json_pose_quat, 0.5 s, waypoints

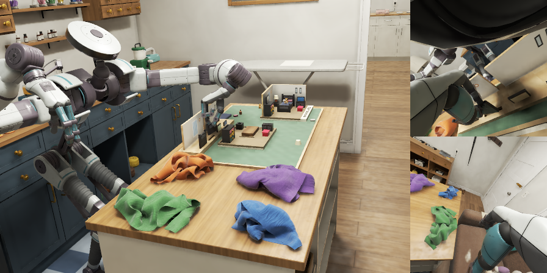R 523 -605 300, 1 1 -100, 93 -36 1, 119, tips 21 -14 152, 30 130 154, 6 130 155. L 657 131 105, -2 -25 -97, 96 26 -8, 0, tips 21 -47 152, 29 -68 155, 8 -54 85. Base. Camera 1431 -1428 670, -43 83 -34, 90 44 -7
{"right": {"position": [0.523, -0.605, 0.300], "rotation": [0.000, 0.824, 0.566, 0.006], "gripper": 0.119, "thumb": [0.021, -0.014, 0.152], "index": [0.030, 0.130, 0.154], "middle": [0.006, 0.130, 0.155]}, "left": {"position": [0.657, 0.131, 0.105], "rotation": [0.069, 0.601, 0.790, -0.106], "gripper": 0.000, "thumb": [0.021, -0.047, 0.152], "index": [0.029, -0.068, 0.155], "middle": [0.008, -0.054, 0.085]}, "base": [0.000, 0.000, 0.000]}

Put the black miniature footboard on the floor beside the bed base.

{"right": {"position": [0.524, -0.605, 0.300], "rotation": [-0.002, 0.820, 0.572, 0.006]}, "left": {"position": [0.671, 0.136, 0.145], "rotation": [0.081, 0.290, 0.949, -0.098], "thumb": [0.025, -0.067, 0.145], "index": [0.029, -0.047, 0.145], "middle": [0.008, -0.055, 0.079]}}
